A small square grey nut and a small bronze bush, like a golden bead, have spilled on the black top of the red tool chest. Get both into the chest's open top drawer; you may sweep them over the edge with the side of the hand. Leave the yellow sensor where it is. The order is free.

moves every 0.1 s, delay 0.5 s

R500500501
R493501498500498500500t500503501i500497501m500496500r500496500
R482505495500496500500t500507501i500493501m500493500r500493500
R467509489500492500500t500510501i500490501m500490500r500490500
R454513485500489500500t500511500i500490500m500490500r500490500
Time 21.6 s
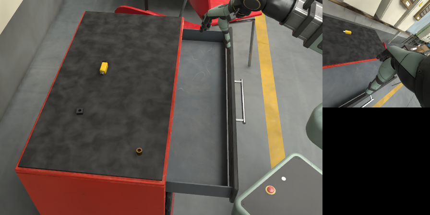C548 R545682489500600500437500577096t515488623i521606624m504606625r487607622e588639463

R444515481500487500500t500510500i500491500m500489500r500490500
R437517479500485500500t500510500i500490500m500489500r500490500
R434518477499484500500t500510500i500490500m500489500r500489500
R432519477499484501500t500511500i500489500m500490500r500489500
R432519477499484501500t500506500i500498500m500499500r500495500
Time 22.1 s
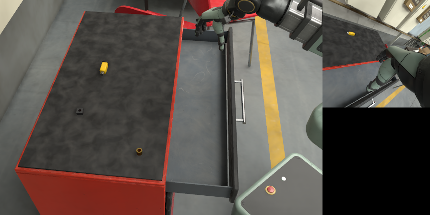C548 R539683487500600500433500574085t515497624i521596626m504597625r488597622e584640462

R432519476500484501500t501519498i500491499m500495499r500496500
R432519476500484501500t500499500i500498500m500497500
R431519476500484501500t500499500m500499500
R431519477499484501500i500501500m500499500
R431519477499483501500t500499500m500499500
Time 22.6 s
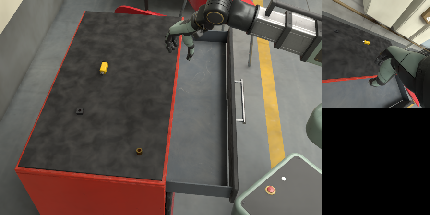C548 R513691478501600500419500558052t515513624i521580626m504581625r488580622e564644460

R432519477499483500500
R432519477499484500500
R432518477500484501500
R432519476500484501500
R432519477500484501500
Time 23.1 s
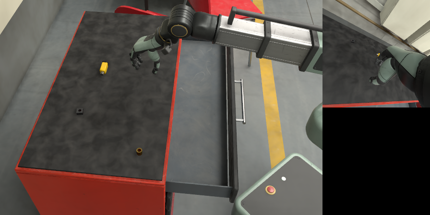C548 R486699468500600500408500539046t515517624i521577625m504578625r488578622e539650457

R433521477499484501500
R437524479499484501500
R444527481499485501500
R457528486500488500500
R471527491
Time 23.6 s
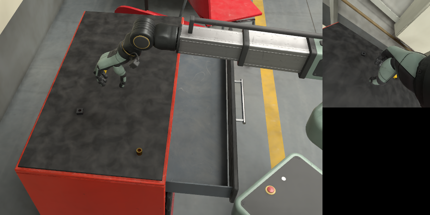C548 R458707458501600501401500517046t515517624i521577625m504578625r488578622e513657455

R483521495500496501500
R493516498
R497509500
hold
hold
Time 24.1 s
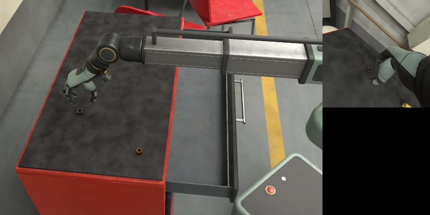C548 R435717450501600500400501497046t515517624i521577625m504578625r488578622e489665453

hold
hold
hold
hold
R501498501
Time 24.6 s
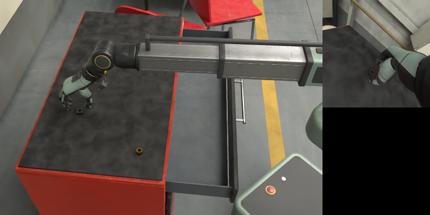C548 R432723449500600500400500495046t515517624i521577625m504578625r488578622e485671452

hold
hold
R501498501
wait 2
R501499501
R500500501t500503500i500497500m500496500r500496500
R500503500t500505500i500495500m500495500r500495500
R499505500m500495500r500495500
R499506499t500504500i500496500m500496500r500496500
R499506499t500502500i500499500m500499500
R500506500t500499500r500499500
R500507500t500499500
R501507501t500504500i500498500m500499500
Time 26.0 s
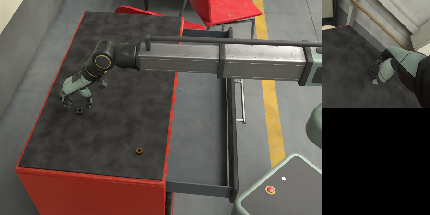C548 R432723449500600500400500495040t515519624i521574625m504574625r488575622e485671452

R500507501t500502500i500499500
R500506501t500503500i500499500
R500506501t500499500
R501506501
R500499501
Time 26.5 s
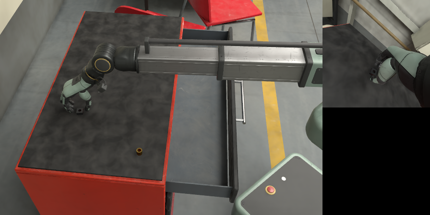C548 R432726449500600500400500495035t515521624i521571625m504572625r488571622e484674452

hold
hold
Rt499499500
R501499501
hold
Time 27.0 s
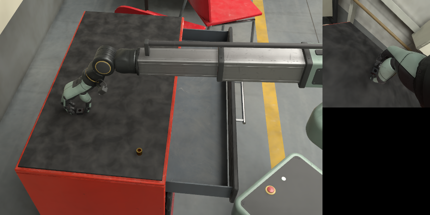C548 R432728449500600500400500495031t515524624i521570625m504571625r488571622e484676452

Rt500502500i500498500m500497500r500497500
Rt500506500i500494500m500494500r500493500
Rt500509500i500491500m500491500
Rt500506500i500496500m500495500r500495500
Ri500495500m500495500r500495500
Ri500499500m500500499r500494500
Rt501506498i500497499m500499499
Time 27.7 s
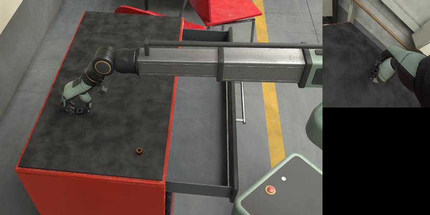C548 R432728449500600500400500495030t515524624i521569625m504569625r488569622e484676452

Rt501511497i500495498m500498499
R501497500m500497499
R501491500i500493498m500496499r500499500
R501481501
R500469501m500496499r500499500
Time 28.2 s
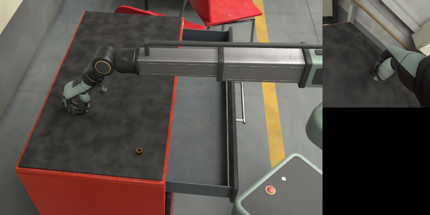C548 R432728449500600500400500495019t515529625i521562626m504563625r488560622e484676452

R500467501t501510497
R501476501
R501486501
hold
hold
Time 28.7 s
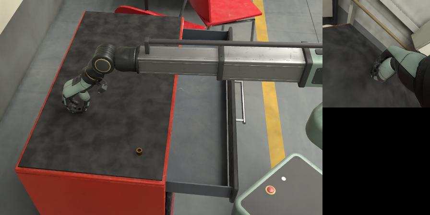C548 R432724449500600500400500495017t515531624i521562625m504563625r488558622e484674452

hold
R512499497
R526499492
R543499487500499500500
R555499483
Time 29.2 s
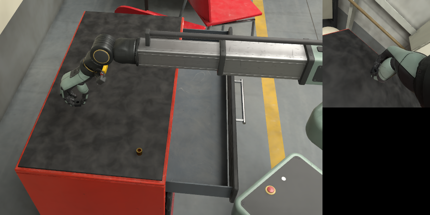C548 R432717449500600500400500495017t515531624i521562625m504563625r488557622e484666452

R563499481499498500500
R568499479499498499500
R571499479500498499500
R572499478500498499500
R573499478500498500500
R573499478500498500500
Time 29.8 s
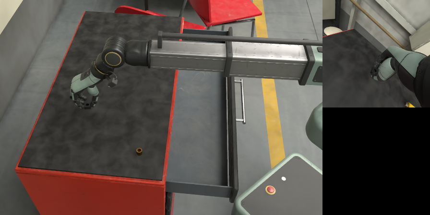C548 R443717445500600501400500494017t515531624i521562625m504563625r488557622e495666449

R573499478500498500500
R573500479
R572501478500498499500
R572504478
R571509479499498499500
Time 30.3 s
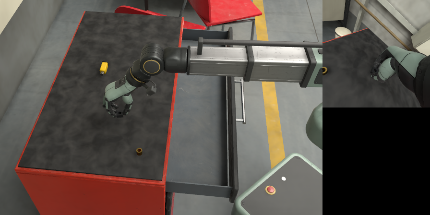C548 R470717436500600500400500491017t515531624i521562625m504563625r488557622e523666442

R570516479499498500500
R567525481499498500500
R562534482500498500500
R552546485500498499500
R541555488
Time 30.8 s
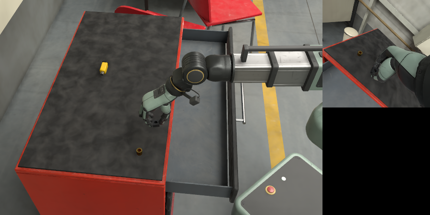C548 R500718427500600501401500489017t515531624i521562625m504563625r488557622e552667435

R528558492
R517556496500499500500
R509546499
R504535500t500509498i499493498m501495498
R502522501
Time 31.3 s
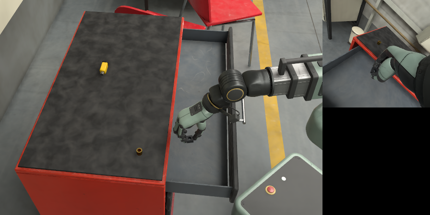C548 R526729419500600500401500487017t515531624i521562625m504563625r488557622e578676429

R501513501t500507499i499495499m500497499
R500506501t500503499i500499500m499499500
Rt500501499i501501500m499501500
Rt500500499i501501500m500501500r500501500
Ri500501500m500501500r500502500
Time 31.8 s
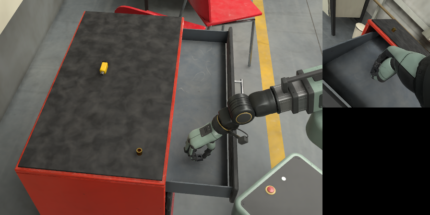C548 R533750417500600501401500485017t515531624i521562625m504563625r488557622e584692428

Rt500499500i500501500m500502500r500502500
Rt500497500i500503500m500503500r500504500
Rt500494501i500506500m500506500r500507500
Rr500510500
Rr500509500
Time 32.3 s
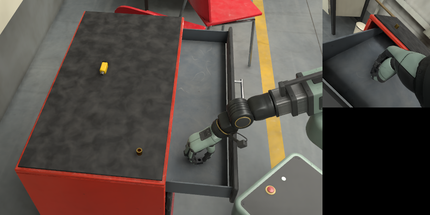C548 R533754417500600501401500485019t515529624i522563625m504564625r488557622e584695428

Rt500499500
hold
hold
hold
R501493501t500497500i500503500m500503500r500502500
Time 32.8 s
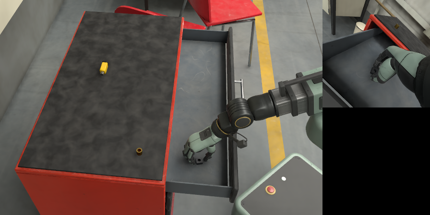C548 R533753417500600501401500485030t515524624i521569626m504569626r488566622e583695428

R500484501t500494500i500506500m500506500r500506500
R500471501
R499460501
R495449500
R490442499499499500500
R481440497
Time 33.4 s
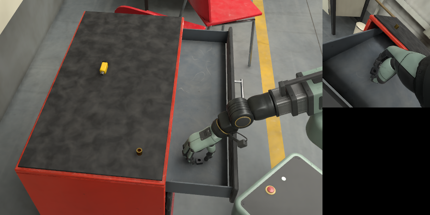C548 R533753417500600501401500485035t515522624i521572626m504572626r488572622e584694428

R472443495
R461451493
R452460492
R445471490
R440481489500500500500
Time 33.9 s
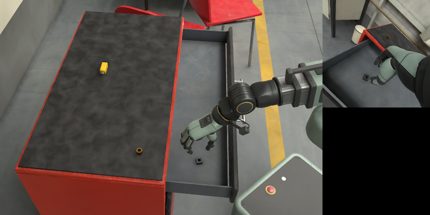C548 R531735417500600500401500485043t515518624i521576626m504576626r488577622e583682428

R437490489
R437497489
R441502490
R447506491
R459510493
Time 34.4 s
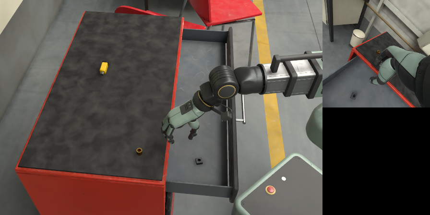C548 R514718413500600500401500484044t515517624i521576626m504576626r488577622e568668425

R471513496
R484512498
R492509500
hold
hold
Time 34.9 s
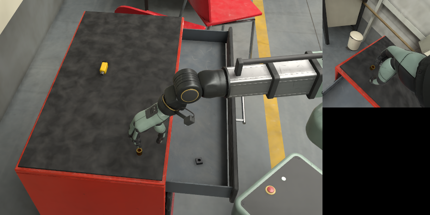C548 R490718408500600500401500484044t515517624i521576626m504576626r488577622e543666420

R500500501
hold
hold
R500503501t500505500i500496500m500496500r500496500
R501507500t500506500i500494500m500494500r500495500
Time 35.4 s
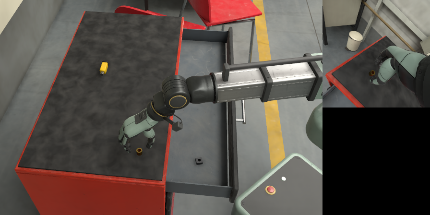C548 R484722407500600500401500484044t515517624i521576626m504576626r488577622e536670419

R501510500i500494500m500494500r500495500
R501510501i500498500m500499500r500496500
R500509501t501507499i499496499m500498499r500497500
R500506501t500502500i500499500m500499500
R500504501t500502500i500497500m500498500
Rt500498500i500501500
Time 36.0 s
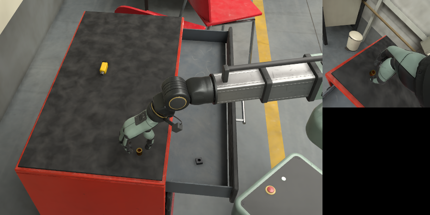C548 R484723407500600500401500484034t515522624i521571626m504572626r488573622e536671419

hold
Rt500501500i500498500m500498500r500498500
Rt500505500i500494500m500495500r500494500
Rt500508500i500491500m500492500r500491500
Rt500510500i500495500m500495500r500495500
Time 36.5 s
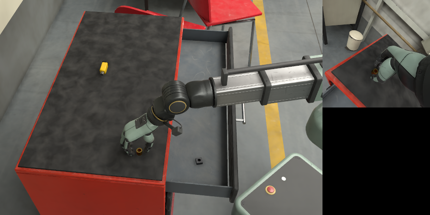C548 R484727407500600500401500484027t515526624i521567625m504569625r488569622e536674419

Rt500503500i500495500m500495500r500494500
Rt500499500i500498500m500498500r500495500
Rt500502499i500497499m500499499r500495500
Rt501508498i500496499m500499499
R500498501i500497499
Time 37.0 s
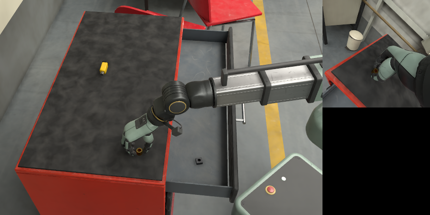C548 R484727407500600500401500484016t515531624i521561625m504562625r488562622e536675419

R500493501t501508498i500496499m500497500r500498500
R500486501i499494498m501496499
R501474501t501507498r500498500
R501466501t501508498i499493498
R500471501
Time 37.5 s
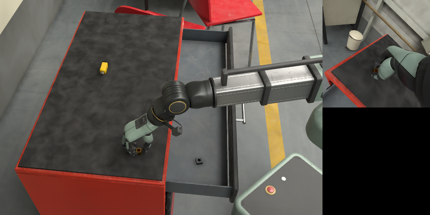C548 R484727407500600500401500484011t515534624i521559626m504560625r488556622e536675419

Ri500494498
R500493501
hold
hold
R510498507500499500500t501510497
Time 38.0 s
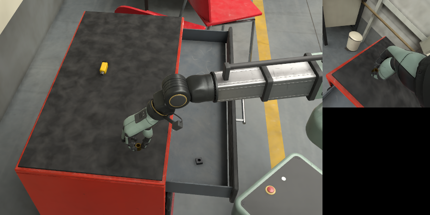C548 R484719407500600500401500484010t515534624i521559625m504559625r488554622e536669419

R520499514500498500500i499494498
R534499522500497500500
R543500528500497500500m500496499
R550502532500496500500
R554504534500496500500t501510497i500493498
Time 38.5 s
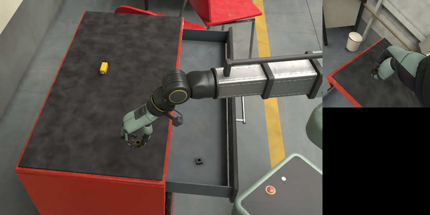C548 R484716407500600500401500484010t515534624i521559625m504559625r488554622e536666419

R556508535500496500500m500496498
R556511535500496500500
R555516535500495499500
R553521535500495499500
R550528533500496500500
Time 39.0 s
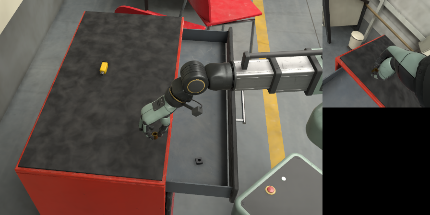C548 R499717417500600500402500480010t515534624i521559625m504559626r488554622e548666427

R546535530500496500500
R539544525500496500500
R531550520500496500500
R522552514500496499500
R514550509
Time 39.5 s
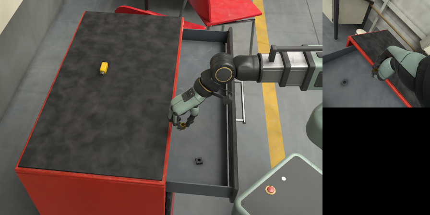C548 R521723430500600500404500474010t515534624i522559625m504559625r488554622e570670439

R507541505
R503531502
R501520501
R500512501t501508498i499495499m500497499
Rt500503499i500498499m500499499
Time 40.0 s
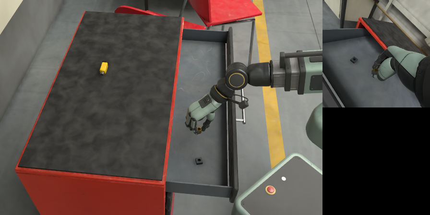C548 R534742439500600500405500468009t515534624i522559625m504559625r488554622e583684448

Rt500499500i500500499m500501500
Ri500501500r500501500
Rt500499500i500501500m500501500r500502500
Ri500501500m500501500r500502500
Rt500497500i500503500m500503500r500504500
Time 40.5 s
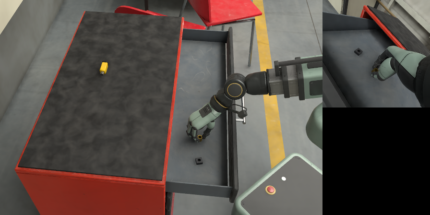C548 R535753439500600500405500468010t515534624i521559626m504559625r488554622e584694449

Rt500494500i500507500m500507500r500508500
Rt500494500i500507500m500507500r500512500
Rr500510500
hold
Ri499501500
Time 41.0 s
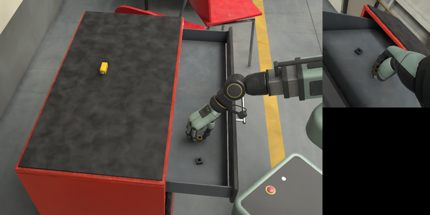C548 R535753439500600500405500468014t515532624i522561625m504561625r488556622e584694449

hold
hold
hold
R501492501t500497500i500503500m500503500r500503500
R501483501t500493500i500506500m500507500r500507500
R501469501t500490500i500509500m500510500r500510500
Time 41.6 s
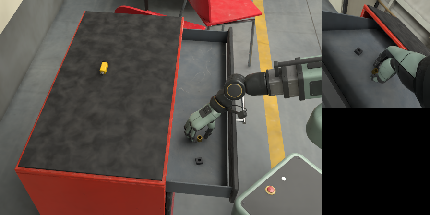C548 R535753439500600500405500468028t515525624i521568625m504568625r488569622e584694449

R500457501t500489500i500511500m500511500r500511500
R500446501t500489500i500511500m500511500r500511500
R500440501t500489500i500511500m500511500r500510500
R500436501t500489500i500511500m500511500r500510500
R500434501t500489500i500511500m500510500r500511500
R500434501t500489500i500510500m500510500r500511500
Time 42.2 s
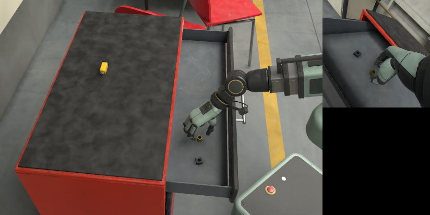C548 R535747439500600500405500468044t515518624i521576626m504577625r488577622e584691449

R500436501t500489500i500509500m500511500r500511499
R500445501t500490499i500508499m500511500r500509500
R501457501i500506499r500507500
R501473501
hold
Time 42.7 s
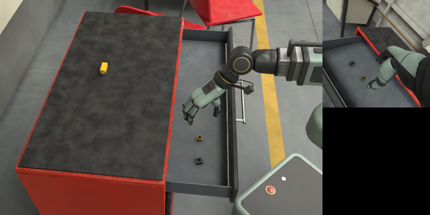C548 R535723439500600500405500468079t515500624i521595626m504594626r487595622e585673449

R500495501
hold
hold
hold
hold
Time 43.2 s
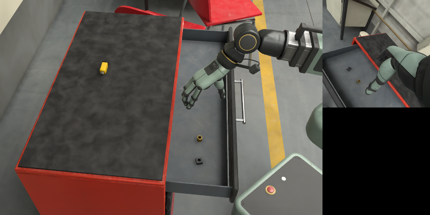C548 R536704439500600500405500468096t515488623i521604625m503606626r487607622e585657449

R499500501
hold
hold
R500499501
hold
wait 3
